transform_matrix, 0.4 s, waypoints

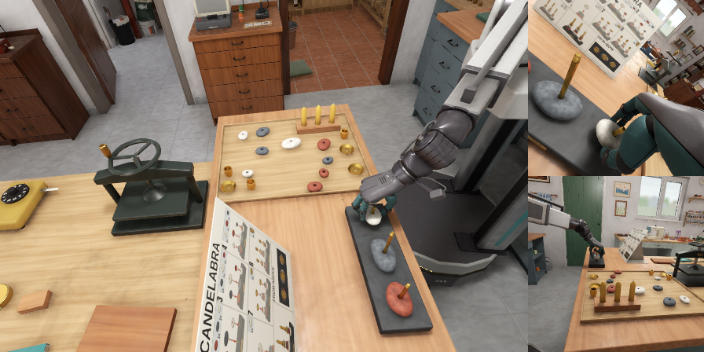R 475 508 868, 0 0 -100, 98 20 0, 40, tips 15 17 122, 24 72 123, 6 72 123, -8 28 65, -17 31 57. Base. Camera 633 1006 1532, 17 -67 -72, -98 -15 -9
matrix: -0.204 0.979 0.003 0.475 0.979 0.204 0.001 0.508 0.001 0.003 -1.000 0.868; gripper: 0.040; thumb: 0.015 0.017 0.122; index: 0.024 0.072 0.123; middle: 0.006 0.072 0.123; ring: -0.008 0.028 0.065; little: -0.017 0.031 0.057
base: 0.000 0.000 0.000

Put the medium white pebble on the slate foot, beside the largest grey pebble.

matrix: -0.204 0.979 0.003 0.474 0.979 0.204 0.001 0.508 0.001 0.003 -1.000 0.849; gripper: 0.025; thumb: 0.016 0.031 0.119; index: 0.023 0.065 0.122; middle: 0.006 0.065 0.121; little: -0.016 0.030 0.058
